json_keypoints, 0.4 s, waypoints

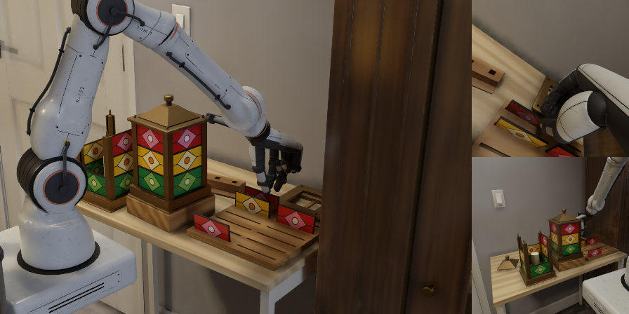R 638 -87 89, 6 1 -100, 99 9 6, 9, tips 21 51 176, 33 81 178, 9 82 178, -14 58 93, -31 55 84. Base. Camera -649 -1172 850, 68 63 -38, 69 -73 1
{"arm": {"points": [631.0, -88.0, 208.9, 623.5, -88.6, 88.3, 652.6, -86.1, 90.0], "thumb": [21.0, 51.1, 176.4], "index": [33.4, 81.4, 178.0], "middle": [9.3, 82.0, 178.1], "ring": [-13.9, 57.6, 93.4], "little": [-30.6, 55.4, 84.5]}, "base": [0.0, 0.0, 0.000]}

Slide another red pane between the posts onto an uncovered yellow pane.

{"arm": {"points": [630.3, -85.6, 209.7, 623.8, -86.1, 88.9, 653.0, -83.5, 90.9], "thumb": [21.2, 52.0, 176.4], "index": [33.4, 81.1, 178.0], "ring": [-13.9, 57.6, 93.5], "little": [-30.2, 54.6, 83.5]}, "base": [0.1, -0.2, 0.000]}
